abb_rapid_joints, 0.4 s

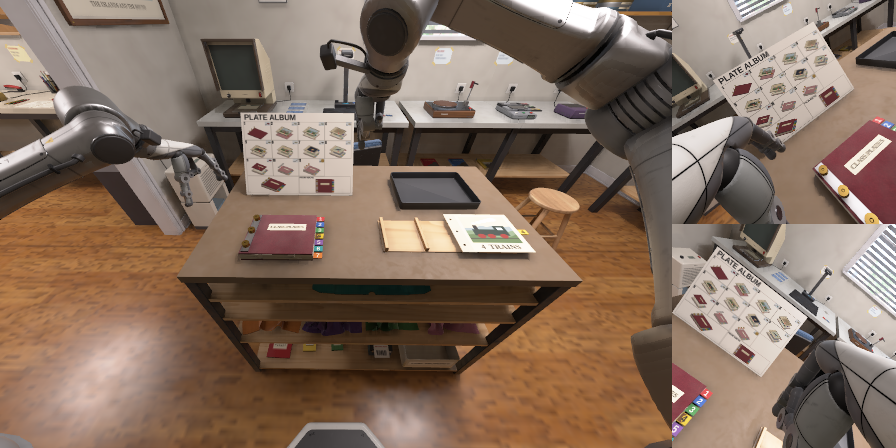R joints 99 50 -59 95 -105 94 -116, 615 -57 320, 0 0 -100, 100 0 0, 0, tips 22 48 87, 19 52 135, 7 47 80, -11 44 72. L joints 49 78 -30 117 79 -70 41, 631 335 197, -5 -17 -98, -98 22 1, 104, tips 9 10 133, 26 -112 135, 6 -113 135, -11 -44 71. Torso joints 691. Base. Head 0 42. Camera 139 2 516, 74 0 -67, 0 -100 0
T_ROB_R: MoveAbsJ [99.5,49.8,-59.0,94.6,-105.4,94.2,-115.9], vmax, fine, tool0;
T_ROB_R: g_MoveTo 0.0;
T_ROB_R: Set_thumb [22.4,47.5,87.2];
T_ROB_R: Set_index [19.1,51.6,134.5];
T_ROB_R: Set_middle [6.8,46.9,80.4];
T_ROB_R: Set_ring [-10.7,43.6,71.6];
T_ROB_L: MoveAbsJ [48.5,77.9,-30.5,117.3,79.3,-70.1,40.6], vmax, fine, tool0;
T_ROB_L: g_MoveTo 103.7;
T_ROB_L: Set_thumb [8.7,10.1,133.0];
T_ROB_L: Set_index [25.8,-112.5,134.9];
T_ROB_L: Set_middle [6.5,-112.6,135.3];
T_ROB_L: Set_ring [-11.0,-43.6,71.3];
Set_torso [691.0];
Set_base [0.0,0.0,0.0];
Set_head [0.0,41.9];

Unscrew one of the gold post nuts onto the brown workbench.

T_ROB_R: MoveAbsJ [99.4,49.8,-58.9,94.7,-105.4,94.3,-115.9], vmax, fine, tool0;
T_ROB_R: Set_thumb [22.1,47.5,87.4];
T_ROB_R: Set_index [19.0,51.8,134.8];
T_ROB_R: Set_middle [6.3,46.8,79.8];
T_ROB_R: Set_ring [-10.7,43.5,71.6];
T_ROB_L: MoveAbsJ [63.9,75.6,-55.2,114.7,74.4,-59.4,43.6], vmax, fine, tool0;
T_ROB_L: Set_thumb [8.8,9.9,133.1];
T_ROB_L: Set_index [25.9,-112.5,134.8];
T_ROB_L: Set_ring [-11.0,-43.3,71.1];
Set_head [0.2,42.0];
